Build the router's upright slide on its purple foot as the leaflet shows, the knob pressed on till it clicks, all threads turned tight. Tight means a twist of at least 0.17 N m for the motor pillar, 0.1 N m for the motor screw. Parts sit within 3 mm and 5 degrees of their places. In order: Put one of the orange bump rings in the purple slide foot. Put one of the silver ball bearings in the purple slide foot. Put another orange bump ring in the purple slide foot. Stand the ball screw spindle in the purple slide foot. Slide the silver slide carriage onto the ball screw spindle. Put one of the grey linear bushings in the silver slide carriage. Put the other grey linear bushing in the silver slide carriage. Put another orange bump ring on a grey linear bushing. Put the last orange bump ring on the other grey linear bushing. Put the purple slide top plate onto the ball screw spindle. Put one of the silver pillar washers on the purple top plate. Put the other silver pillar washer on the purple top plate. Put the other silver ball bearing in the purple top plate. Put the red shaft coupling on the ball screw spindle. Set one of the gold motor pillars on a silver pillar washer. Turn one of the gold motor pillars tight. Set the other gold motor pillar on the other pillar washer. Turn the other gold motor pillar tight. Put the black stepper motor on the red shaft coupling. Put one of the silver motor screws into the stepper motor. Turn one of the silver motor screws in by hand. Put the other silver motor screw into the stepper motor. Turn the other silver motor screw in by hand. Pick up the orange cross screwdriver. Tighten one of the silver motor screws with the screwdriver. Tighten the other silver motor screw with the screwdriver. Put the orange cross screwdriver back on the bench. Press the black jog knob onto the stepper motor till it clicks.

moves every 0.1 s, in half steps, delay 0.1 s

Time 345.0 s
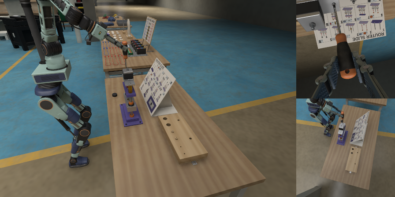C532 R464560494576560526466502594031e352493535

R499500497503500504500
R497490496503494504500
R498478499
R497456501
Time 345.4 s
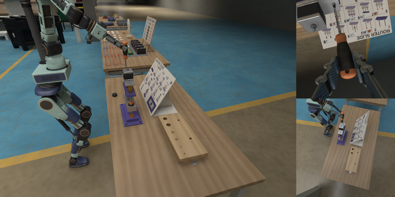C532 R465560494577560523471501596031e351493537

R500448500
R500464500
hold
hold
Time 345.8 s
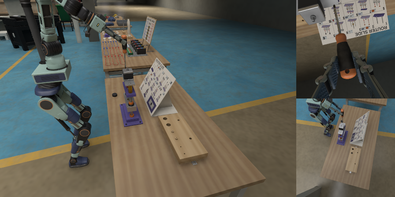C532 R464551494576561523471501596031e349492538

hold
R483484493
R463468484
R445450472
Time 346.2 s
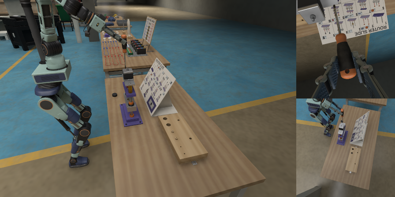C532 R463550494576561523471501596031e348492538

R442448461500500500500
R455454450
R476470443
R508490436
